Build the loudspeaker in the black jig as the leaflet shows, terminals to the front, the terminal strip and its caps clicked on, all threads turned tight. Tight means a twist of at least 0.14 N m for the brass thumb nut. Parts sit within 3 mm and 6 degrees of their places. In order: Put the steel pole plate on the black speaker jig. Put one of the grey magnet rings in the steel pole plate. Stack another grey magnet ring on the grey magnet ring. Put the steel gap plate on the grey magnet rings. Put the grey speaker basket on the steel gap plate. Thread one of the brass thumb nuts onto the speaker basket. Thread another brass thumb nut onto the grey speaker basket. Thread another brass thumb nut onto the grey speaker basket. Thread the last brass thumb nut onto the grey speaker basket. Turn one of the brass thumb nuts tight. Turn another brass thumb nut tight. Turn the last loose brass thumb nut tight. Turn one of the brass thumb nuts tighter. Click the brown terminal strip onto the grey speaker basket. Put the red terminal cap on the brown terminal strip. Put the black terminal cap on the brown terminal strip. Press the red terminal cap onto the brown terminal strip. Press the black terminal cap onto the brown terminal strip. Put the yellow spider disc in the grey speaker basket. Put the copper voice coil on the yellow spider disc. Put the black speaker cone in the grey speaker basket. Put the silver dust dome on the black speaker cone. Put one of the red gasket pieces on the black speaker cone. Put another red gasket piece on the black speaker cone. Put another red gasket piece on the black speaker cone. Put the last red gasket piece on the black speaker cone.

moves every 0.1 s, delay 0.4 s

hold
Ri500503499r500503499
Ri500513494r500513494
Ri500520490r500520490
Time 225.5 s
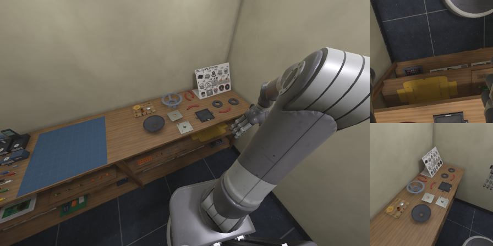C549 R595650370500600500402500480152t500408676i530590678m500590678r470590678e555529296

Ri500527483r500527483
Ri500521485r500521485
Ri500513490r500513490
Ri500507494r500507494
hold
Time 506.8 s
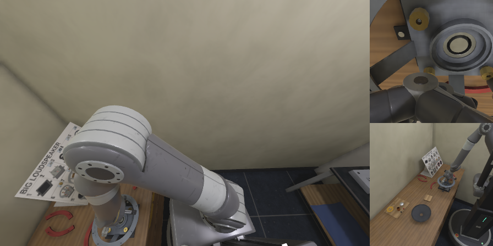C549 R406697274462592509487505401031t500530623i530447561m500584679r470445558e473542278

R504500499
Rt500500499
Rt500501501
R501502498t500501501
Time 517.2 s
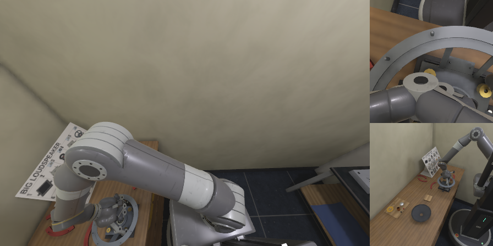C549 R421700275538591512525503403042t500531623i530447561m500596674r470445558e455561287

Rt500500499
hold
R501500507t500499500
R500500507t500500502
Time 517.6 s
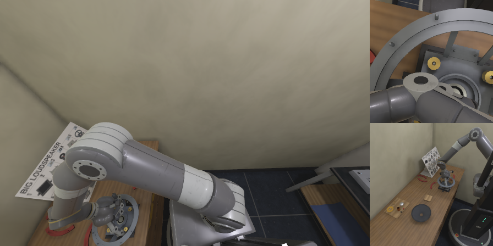C549 R419700276538592512520504402044t500530623i530447561m500598673r470445558e455562287

R500501507t500501501
Rt500500499
R503502505t500498496
Rt500496499
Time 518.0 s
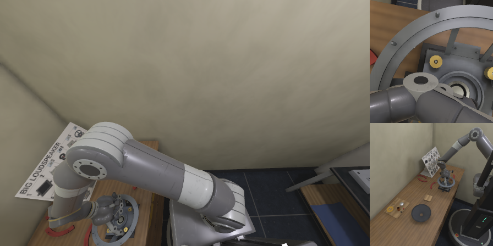C549 R418700276537592511518504402042t500529622i530447561m500595675r470445558e455562288

Rt500494500
R503503505t500494501
R500502502t500493501
R498501499t500493501
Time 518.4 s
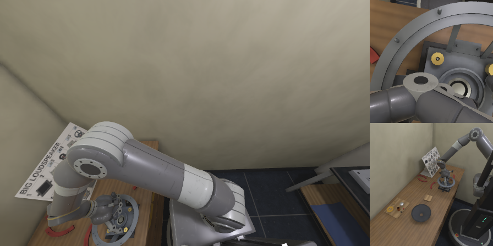C549 R418699276537592510518504402036t500529619i530447561m500588677r470445558e455562288

R499499496t500496499
R502496494t500501498
R505489495t500506500
R509484497t500507502
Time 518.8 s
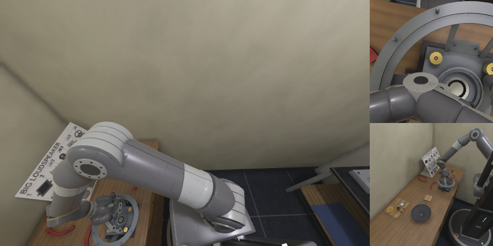C549 R417699275537592510518504402037t500524619i530447561m500584679r470445558e455562287

R521488499t500505501
R529496501t500503501
R518500501t500502501
R505500500t500502503
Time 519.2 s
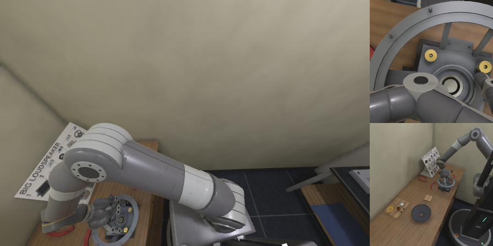C549 R418696273537592512519505402024t500524619i530447561m500572682r470445558e458559285

Rt500501502
Rt500500499
R501501498t500500499
R502507491t500500501
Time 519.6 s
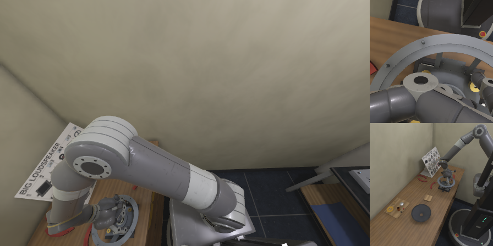C549 R425694273537592512520505402018t500528621i530447561m500570682r470445558e460555286

R503512487t500501502
R501510491t500501502
R498507499t500500499
R493504508
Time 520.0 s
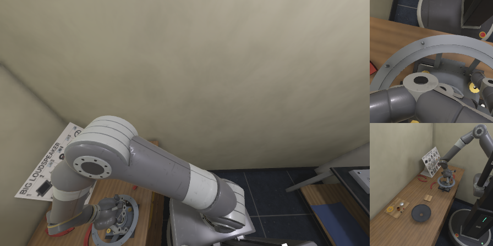C549 R426694272537592512520505402016t500530622i530447561m500570682r470445558e459556285

R487503515t500499500
R485503517t500500502
R485503515t500501502
R486502514t500500499
